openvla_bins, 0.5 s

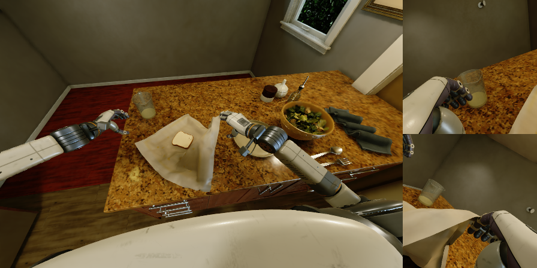R 103 -28 619, -33 18 93, -52 -85 -2, 70, tips 15 4 124, 21 89 126, 4 89 125, -12 90 122, -27 88 110. L -350 -46 624, 32 22 92, 20 94 -29, 66, tips 15 -6 124, 21 -87 125, 4 -87 125, -12 -88 122, -28 -90 109. Base. Head -9 53. Camera 1597, 0 -60 -80

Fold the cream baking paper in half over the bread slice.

128 128 128 128 128 128 185 128 128 128 128 128 128 128 128 128 128 128 128 128 128 128 120 140 115 149 99 185 175 128 128 128 128 128 128 128 128 128 128 128 128 128 128 128 128 128 128 128 128
